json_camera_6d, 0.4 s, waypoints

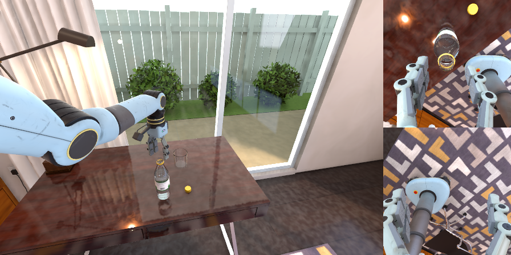R 449 212 275, 0 88 47, 83 26 -49, 104. L -131 110 683, 0 88 47, 83 26 -49, 55. Head 34 28. Camera 658, 0 -88 -47
{"right": {"position": [0.449, 0.212, 0.275], "rotation": [0.559, -0.391, 0.731, 0.829, 0.263, -0.493], "gripper": 0.104}, "left": {"position": [-0.131, 0.110, 0.683], "rotation": [0.560, -0.388, 0.732, 0.829, 0.261, -0.495], "gripper": 0.055}, "head": [0.593, 0.490]}

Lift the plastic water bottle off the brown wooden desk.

{"right": {"position": [0.449, 0.212, 0.275], "rotation": [0.559, -0.392, 0.731, 0.829, 0.263, -0.493], "gripper": 0.104}, "left": {"position": [-0.132, 0.149, 0.703], "rotation": [0.560, -0.388, 0.732, 0.829, 0.261, -0.495], "gripper": 0.048}, "head": [0.594, 0.491]}
